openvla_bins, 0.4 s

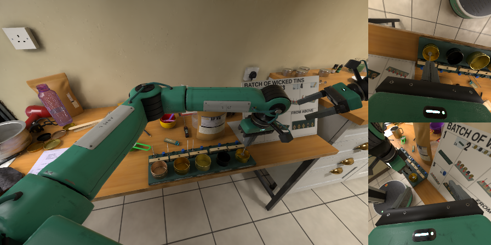R 448 -51 523, -72 34 60, 35 -58 74, 100. L 250 80 559, -3 69 72, -98 13 -16, 1. Base. Head 18 38. Camera 517, 0 -79 -62

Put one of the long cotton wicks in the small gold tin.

128 128 128 128 128 128 232 127 133 131 128 128 128 0 128 128 128 128 128
